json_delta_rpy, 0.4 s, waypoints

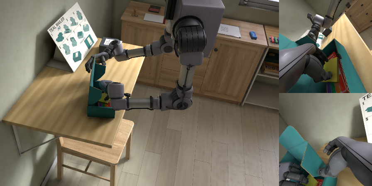R 444 -127 1113, 2 92 -39, 99 3 14, 52, tips 14 13 124, 23 80 125, 5 80 125, -11 40 66, -27 38 59. L 376 -1 1049, 28 -19 -94, -18 95 -25, 33, tips 15 -22 124, 23 -70 125, 5 -70 125, -11 -41 66, -27 -38 59. Base. Camera 306 1209 2133, -7 -75 -66, -100 1 10

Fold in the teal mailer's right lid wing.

{"right": {"position": {"x": -5.4, "y": 32.5, "z": 25.7}, "rotation": {"roll": 0.2, "pitch": 0.1, "yaw": 0.0}, "grip": 0.32, "thumb": {"thumb_x": 1.9, "thumb_y": 19.4, "thumb_z": -2.0}, "index": {"index_x": -1.0, "index_y": -9.0, "index_z": -1.0}, "middle": {"middle_x": 0.0, "middle_y": -9.0, "middle_z": -2.0}, "ring": {"ring_x": 0.0, "ring_y": 0.0, "ring_z": -3.0}, "little": {"little_x": 0.0, "little_y": 0.0, "little_z": -2.0}}, "left": {"position": {"x": -3.7, "y": 1.0, "z": -8.7}, "rotation": {"roll": -0.3, "pitch": 0.4, "yaw": -0.1}, "grip": 0.47, "thumb": {"thumb_x": 2.0, "thumb_y": 12.2, "thumb_z": 2.1}, "index": {"index_x": -0.2, "index_y": 0.0, "index_z": 0.0}, "middle": {"middle_x": 0.0, "middle_y": -0.1, "middle_z": -0.7}, "ring": {"ring_x": -0.2, "ring_y": -0.1, "ring_z": -0.6}, "little": {"little_x": 0.0, "little_y": -0.1, "little_z": 0.1}}}
